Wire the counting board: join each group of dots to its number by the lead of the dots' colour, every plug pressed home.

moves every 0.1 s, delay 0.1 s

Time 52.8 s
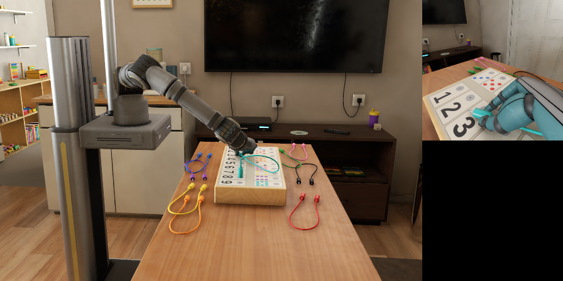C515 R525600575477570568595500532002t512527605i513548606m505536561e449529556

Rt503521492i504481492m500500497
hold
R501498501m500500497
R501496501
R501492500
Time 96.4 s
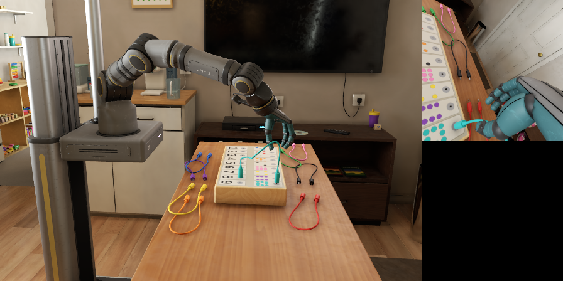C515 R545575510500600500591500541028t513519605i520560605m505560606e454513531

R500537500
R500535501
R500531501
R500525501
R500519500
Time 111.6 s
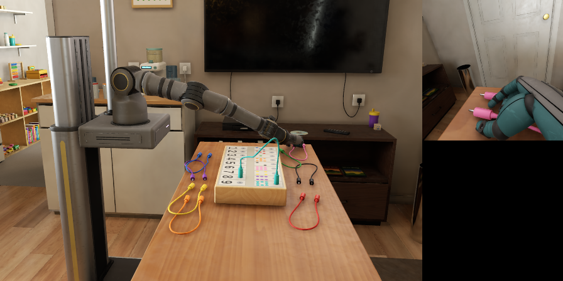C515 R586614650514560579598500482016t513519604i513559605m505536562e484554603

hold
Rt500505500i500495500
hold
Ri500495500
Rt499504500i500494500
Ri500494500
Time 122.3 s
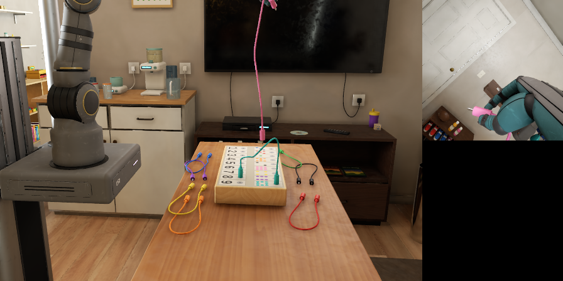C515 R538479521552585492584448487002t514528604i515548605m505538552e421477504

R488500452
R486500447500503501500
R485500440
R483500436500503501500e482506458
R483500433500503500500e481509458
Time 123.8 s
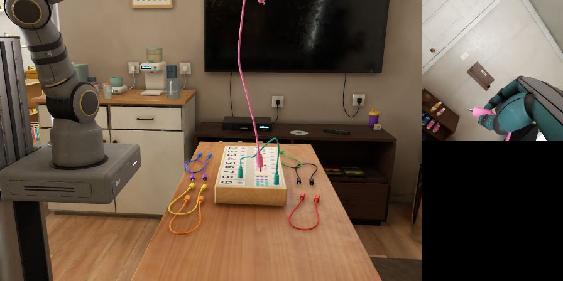C515 R522482459551585487583448480002t514528604i515548605m505538552e403485467

R498554491494501502500
R499563499494500502500e484498509
R500567505493500502500e489493518
R501569508493500502500e496488529
R502568509493500502500e504482543
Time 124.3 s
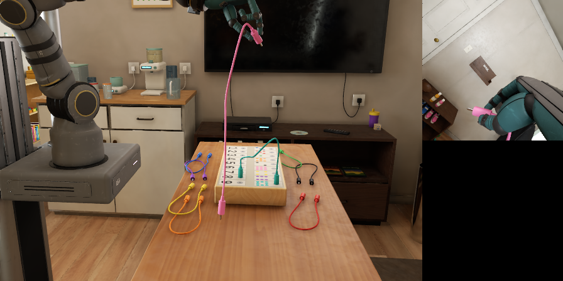C515 R521502457549585480583447484002t515528604i515548605m505538552e398485469

R502563509494500502500e512481549
R501557510495500503500e517485541
R501553511495500505500e516492520
R501551521494500508500e517496509
R502549532493502511500t502516494i501485494e521496510
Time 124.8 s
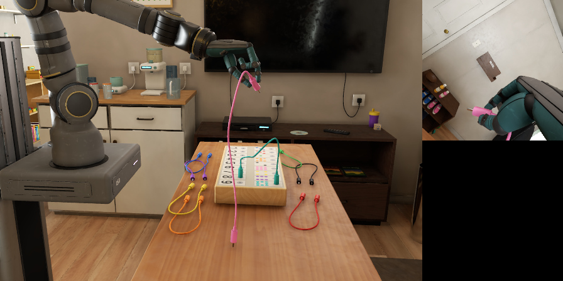C515 R521528461545585471586450488002t515528604i515548605m505538552e403478485

R502545546491503514500t502515495i500486495
R502541555490505518500t502516494i501485494
R501538560489506520500t502519492i503482492
R501537562489507521500t502521490i504479490
R500540560490508520500t502524489i505476488
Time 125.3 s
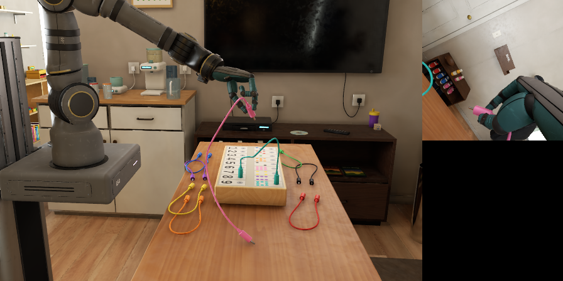C515 R521543479526587459594467488001t516529604i513548606m505538552e412477492

R500543558490508519500t502526487i506473486
R500548554491508518500t501528485i506470483
R500551550492508516500
R500554546492507515500
R500555542493507513500t500527486
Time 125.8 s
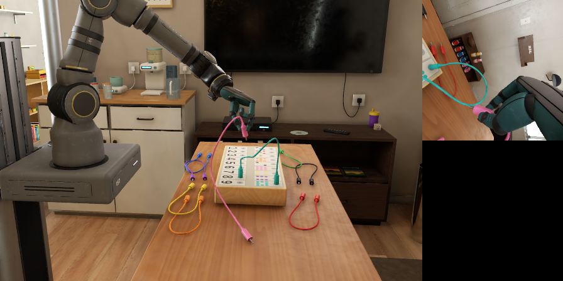C515 R520563503496584445597491479000t517530603i513549606m505538552e432482515

R500554535494506511500
R500552527496505508500
R500547517497503505500
R500542509
R500535503
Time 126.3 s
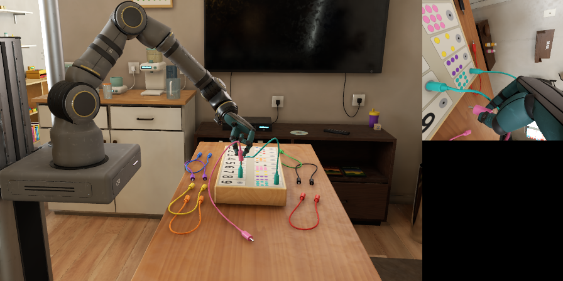C515 R520582513484579440596500474000t517530603i513549606m505538552e443492527

R500528500
R500518499501500500500t500526488i506470484
Rt498519492i504476489
Rt498512496i503483494
Rt498513496
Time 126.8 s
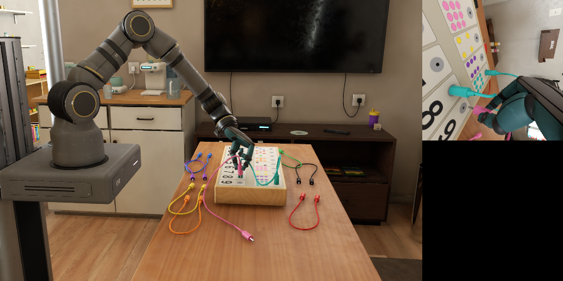C515 R519591514483579440596500473001t516529604i514549606m505538552e447498531

Ri502482493
Rt499515495
hold
hold
R501500499
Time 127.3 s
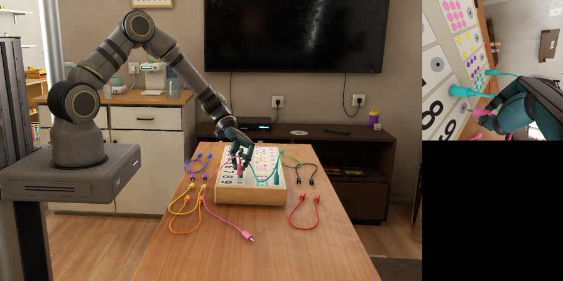C515 R519591514483579441596500473002t513528604i513548606m505538552e447498531

R501500498
hold
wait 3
R501501498
R502503497
R502504497
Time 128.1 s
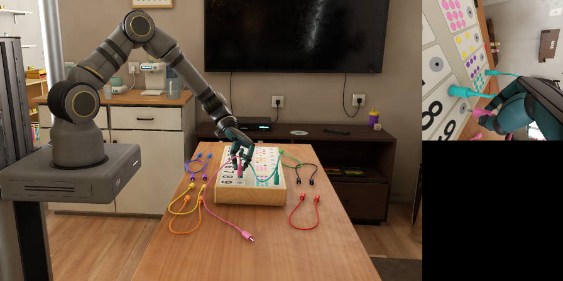C515 R520591513483579441596500473002t513528604i513548606m505538552e447498531

R502505498t501515495i503484494
R501505499
R500506499
R500507500
R499507500t502514496i499485494
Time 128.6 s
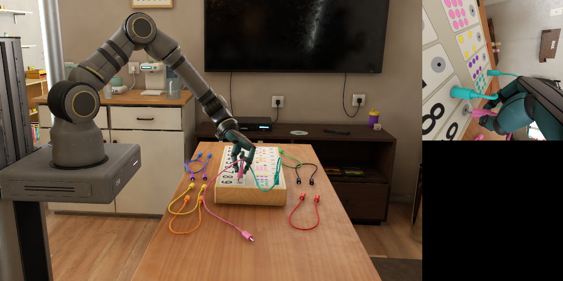C515 R520593513483579441596500473002t512528604i517547606m505538552e448499532

hold
R499504500t503515495i500483493
Rt505518494i503480492
Rt506521492i504478490
Rt506524491i505475488
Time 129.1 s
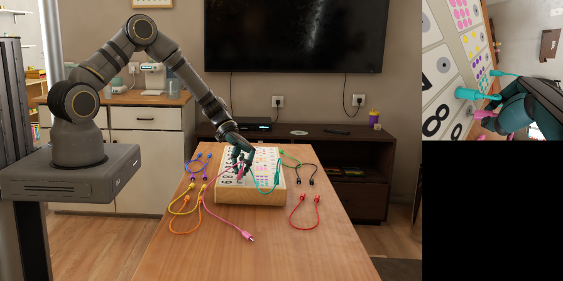C515 R520595513484579440596500473002t509528604i513547606m505538552e449500533

Rt507526489i506473486
Rt507528487i506470483
R500501499t508528487
R500498499
R499496499
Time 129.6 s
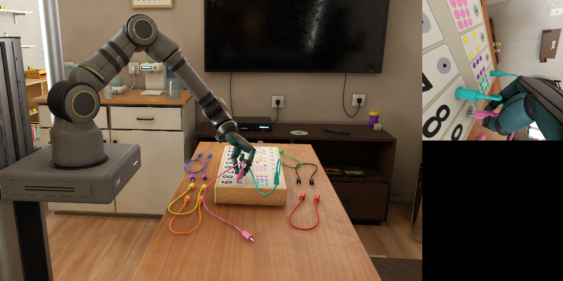C515 R520595513484579440596500473000t507530604i514547606m505538552e449500533

R499495499
R500495499t507524490i504474487
Rt507517495i503482493
Rt507514496i502484494
hold
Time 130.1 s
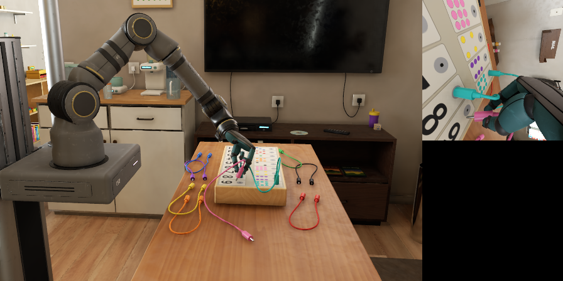C515 R520593513483579441596500473001t507529604i513547606m505538552e448499532

Rt505516495
hold
hold
R500499499
hold
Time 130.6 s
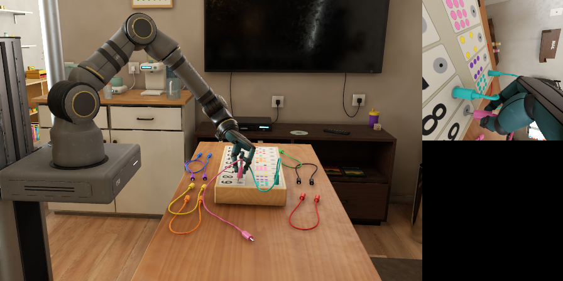C515 R520593513483579441596500473002t510528605i514547606m505538552e448499532

R501498498
hold
R501498498
hold
hold
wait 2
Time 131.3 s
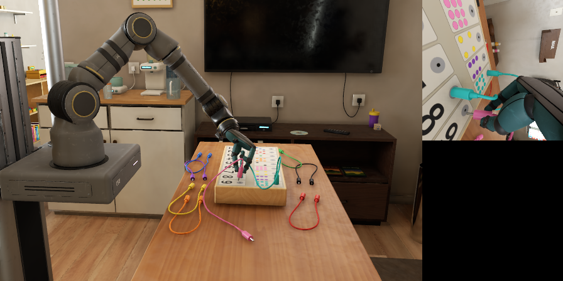C515 R520593513483579441596500473002t510528605i514547606m505538552e448499532

hold
R500499499499498498500
R500499500499497496500
R499499500498494493500
R499499501497493492500
R498499500497493492500
R499499500497494493500e488502513
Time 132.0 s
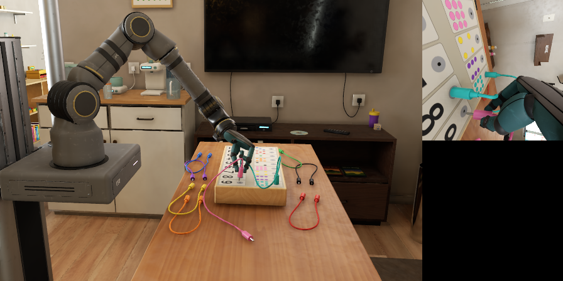C515 R520593513491578438597494478002t510528605i514547606m505538552e446499534

R499499500498495494500
R500499500498496495500
hold
R500500499
hold
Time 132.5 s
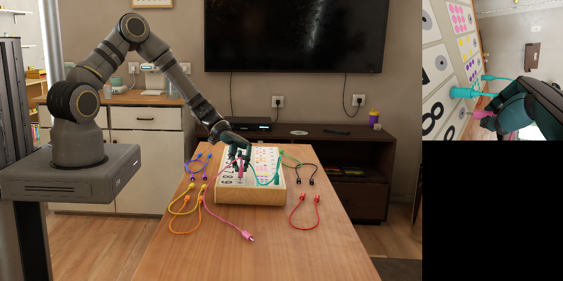C515 R520592513502576436598485485002t510528605i514547606m505538552e442499538

hold
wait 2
R499500500
R498500500
R497500500
R497500500
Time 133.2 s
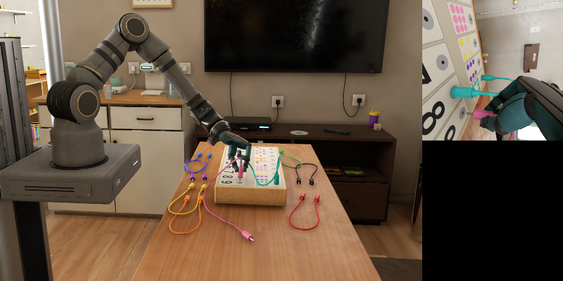C515 R520592514502576435598485486002t510528605i514547606m505538552e442499538

R497500500
hold
hold
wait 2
R502500498500500499500
R504500498500499499500
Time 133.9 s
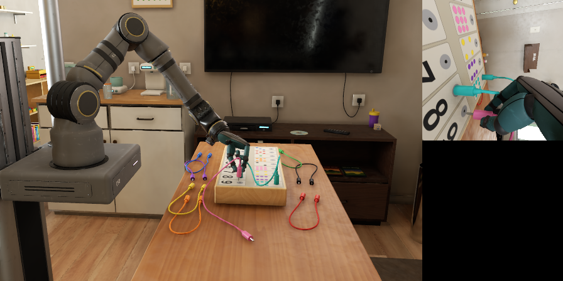C515 R519592514502576435598485485002t510528605i514547606m505538552e441499538

R504501498
R502502498
R501504498
R500505499
R500507500
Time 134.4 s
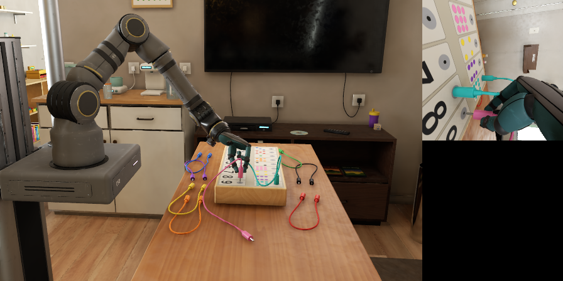C515 R520593513503576435598484486002t510528605i514547606m505538552e442500539

R499507500
R499505500
Rt504518495i503482493
R500502500t505520493i504479491
Rt505523491i504476489
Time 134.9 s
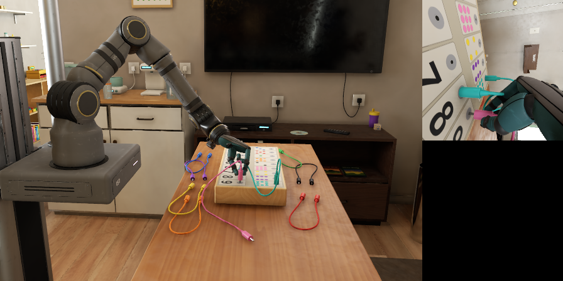C515 R520595514504576435598484486002t509528605i513547606m505538552e442501540

Rt506525490i505473487
Rt506527488i506471485
Rt507529486i506469483
hold
hold
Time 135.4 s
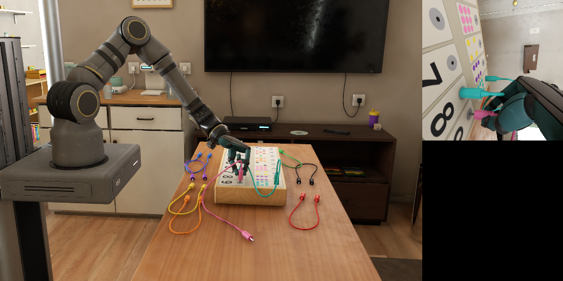C515 R520595514504576435598484486001t509529604i514547606m505538552e442501540

R498502500
R497503501
R497505501
R498506500
R498508500
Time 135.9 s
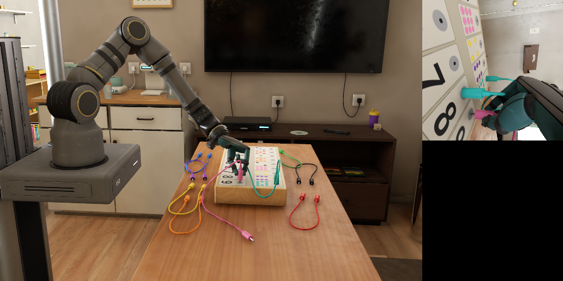C515 R520596514504576435598484486001t509530604i513548606m505538552e442502540

R498509500
R498510500
R498511499
R499510498
R499510498
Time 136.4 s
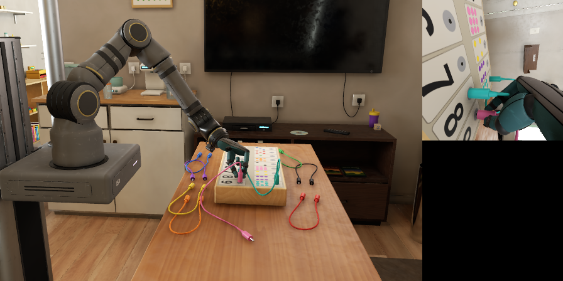C515 R519598515504576435598483486000t506531603i513548607m505538552e443503541

hold
hold
hold
R499503498t510527488
R499501498t508517493i504479490m500500502
R499499498t507500499i501498497m500499504
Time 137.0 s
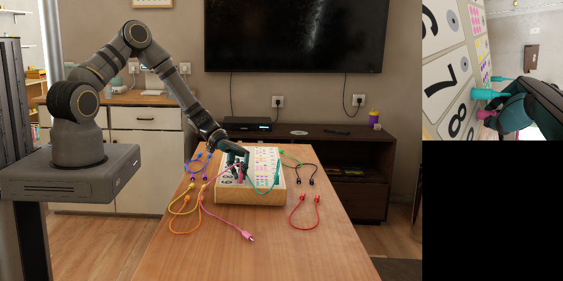C515 R519599515504576435598483486000t506531603i513548607m505538552e443504542

R499498498t507490501i500510499m500499508
R499496498t506489501i499511499m500499505
R500494499t504489501i499511499
R500489504t501495501i499506500m500500502
R500483510502501500500t500499500i500501500
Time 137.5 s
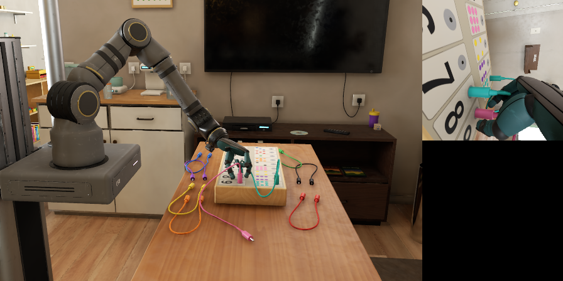C515 R519597514503576435598484486016t513519604i513560605m505536559e443503541

R499478511506501500500m500500503
R499475508512502499500i500498500
R500475502517502499500
R500476499520502498500
R501476497521502498500
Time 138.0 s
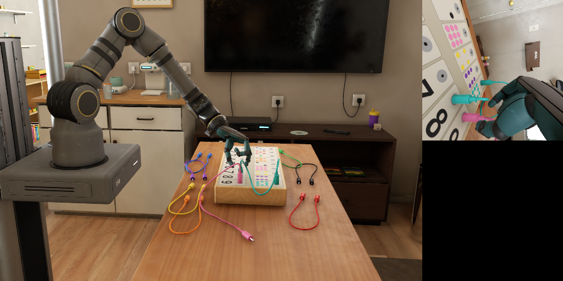C515 R519588518503585448597485482016t513519604i513560605m505536562e439493533

R500477496522502499500
R500475495522502500500
R500473495521502501500
R501469496519502502500
R501466496517502503500
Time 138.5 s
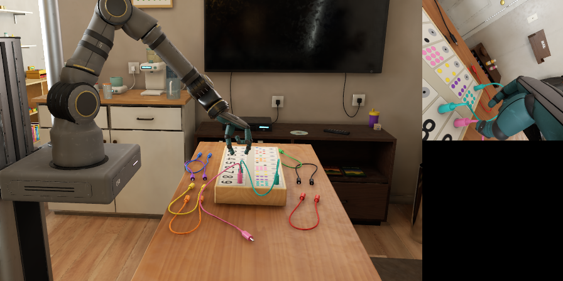C515 R519580518503596472597491476016t513519604i513559605m505536562e435485522

R501465497515502504500
R501468498513501504500
R501478499
R501488499
hold
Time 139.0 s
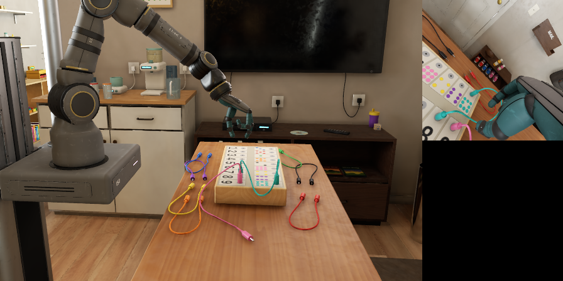C515 R519568518498599490596499474016t513519604i513559605m505536562e429480510

hold
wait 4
R500501499
hold
hold
hold
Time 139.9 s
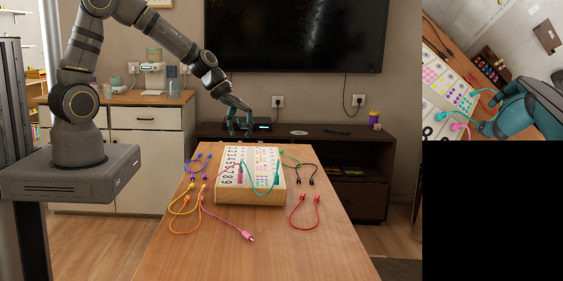C515 R519568518498599490596500474016t513519604i513559605m505536562e429480510

R500502501497497501500
R500504503494494502500
R500506505489490503500
R500508507486488503500
R500509508484486502500
R500510508484485502500
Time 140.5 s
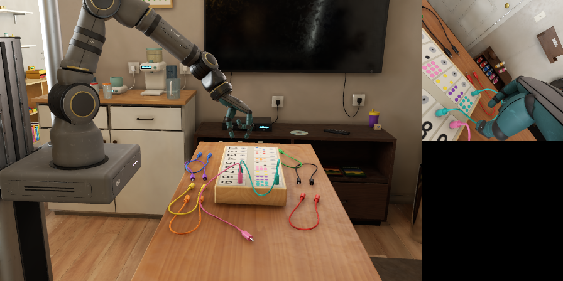C515 R519569519496598480598500482016t513519604i513559605m505536562e430481512

R500509508484485501500
R499510508483485501500
R499510508483485500500
R498510508484485499500
R499509507485486499500
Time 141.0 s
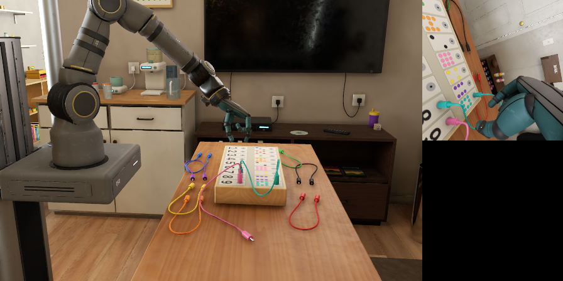C515 R519573522501591458600500503016t513519604i513559605m505536562e432483517

R498509506486487498500
R499508505488489498500
R499507504490490498500
R499505503491492498500
R499504503493493499500
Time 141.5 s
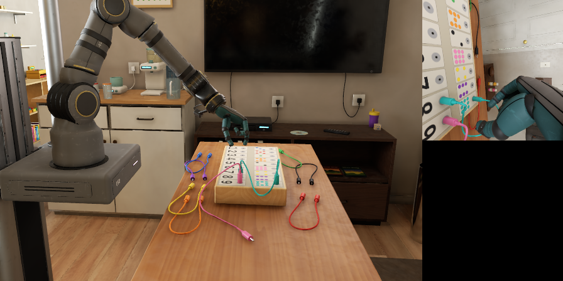C515 R518576524512581443598500520016t513519604i513559605m505536562e433484522

hold
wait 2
R500500499
hold
hold
B500497500
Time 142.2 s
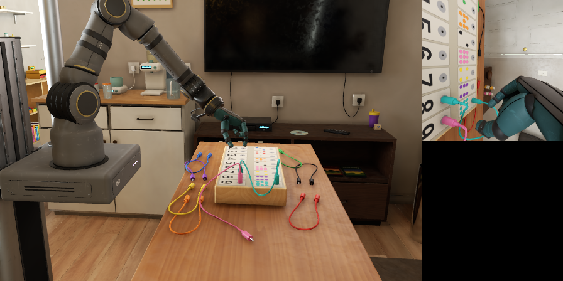C515 R518577525516577439597500526016t513519604i513559605m505536562e433485523

B500487500
B500472499
B499458499
B499447499
B499439499
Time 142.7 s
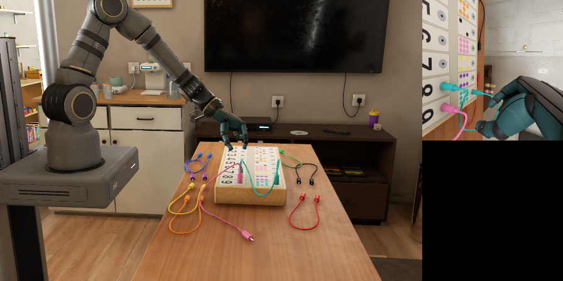C515 R517577515516577439597500526016t513519604i513559605m505536562e432485514

B500434499
B499434499
B499438499
B499445499
B500456499
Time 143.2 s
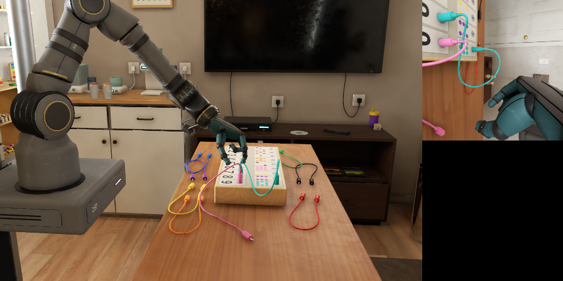C515 R514577483516577439597500525016t513519604i513559605m505536562e428485482

B500470499
B500485500
hold
hold
hold
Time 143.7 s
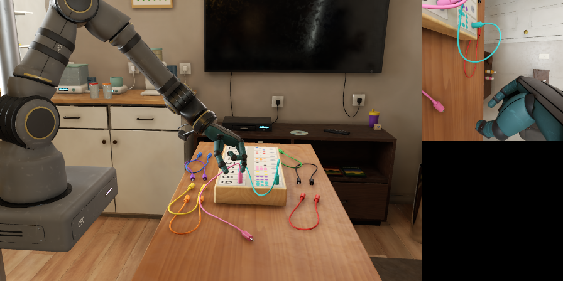C515 R512577469516578439597500525016t513519604i513559605m505536562e427485469

hold
R499511501497496499500
R499523504492493498500
R498538507488488496500
R498548508485486494500
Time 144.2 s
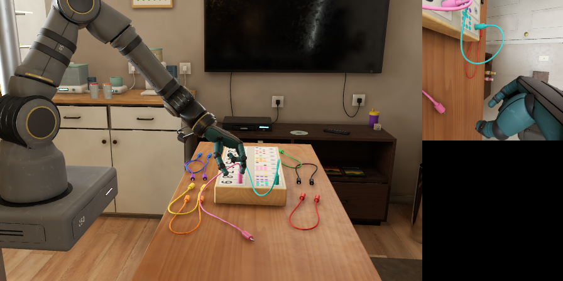C515 R512581471519574436596500529016t513519604i513559605m505536562e429488474

R498555506486486494500
R499557503487487494500
R502552495491491496500
R506544488495493497500
R509533483
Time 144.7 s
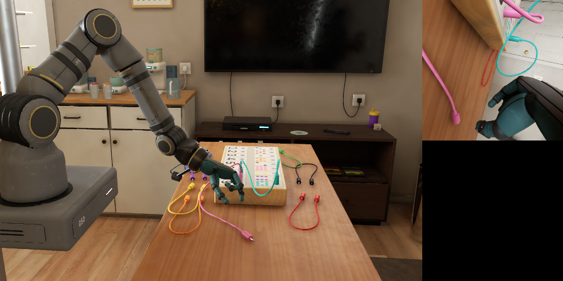C515 R512600472535561428590500544016t513519604i513559605m505536562e434501487

R509524481
R507514486
R504506492500500500500
hold
hold
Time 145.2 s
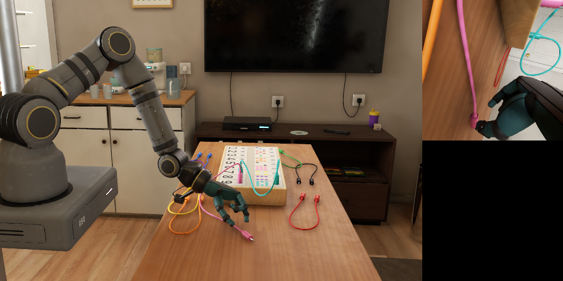C515 R515609467538559429588500547016t513519604i513559605m505536562e440509490

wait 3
R500499499
hold
hold
R503504494
R505508488500499500500
R507511484
R508512484
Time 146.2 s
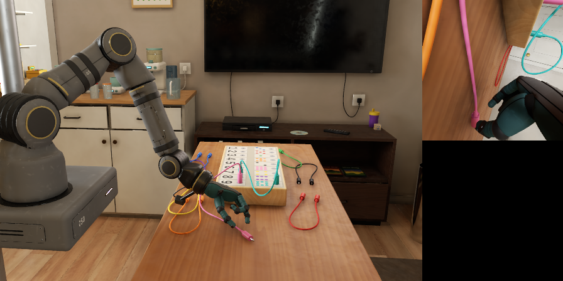C515 R516610465538559428588500547016t513519604i513559605m505536562e441510489

R507510486
R506508490
R503505493e503506501
hold
hold
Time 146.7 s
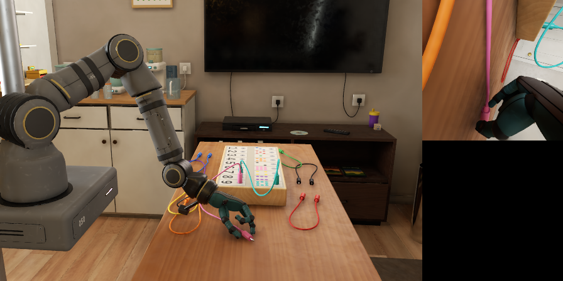C515 R519614461538559429588500547016t513519604i513559605m505536562e445514488

hold
hold
Rt500504500i500496500
hold
Rt500504500i500496500
Rt500504500i500495500
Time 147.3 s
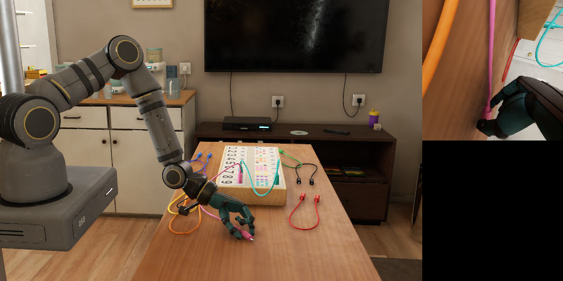C515 R519614460538559429588500547010t513523604i513556605m505536562e445514489

Rt500504500
Ri501495500
Rt500504500i501495500
Rt500504500i501495500
Rt500501500i500499500
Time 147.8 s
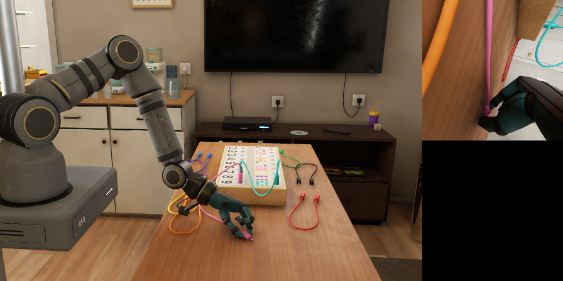C515 R519614460538559429588500547003t513527605i513550606m505536563e445514489

Rt501506498i501493497m500500499
Rt501513495i502486494m500500497
Rt502518493i503482492
Rt501512496i502489496m500500497
Rt500507498i501494498m500500497
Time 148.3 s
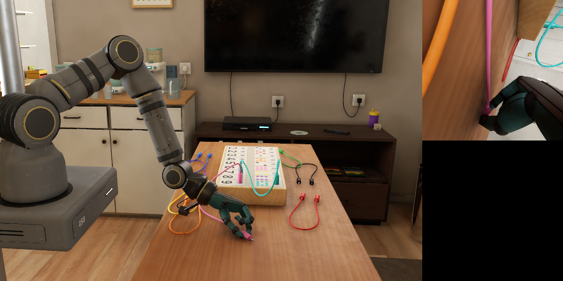C515 R519614460538559429588500547001t513529604i514549605m505536560e445514489

hold
Rm500500497
Rt501507498i501493498
hold
R501499499m500500498
R501497499
